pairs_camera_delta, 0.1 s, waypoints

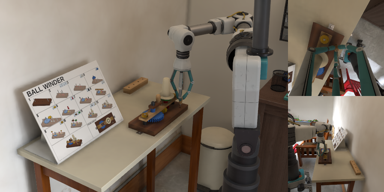R 173 7 1841, -1 90 43, 77 28 -58, 11, tips 0 -9 199, 12 7 199, -11 7 199. Base. Camera 869, 1 -90 -43

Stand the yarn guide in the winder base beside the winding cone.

position x=+0 y=+1 z=+0 rotation rx=+0.1 ry=+0.1 rz=+0.1 grip=-11 thumb thumb_x=+0 thumb_y=+6 thumb_z=-2 index index_x=-8 index_y=-4 index_z=-3 middle middle_x=+9 middle_y=-4 middle_z=-3 | base forward=+0 left=+0 turn_left=+0.0
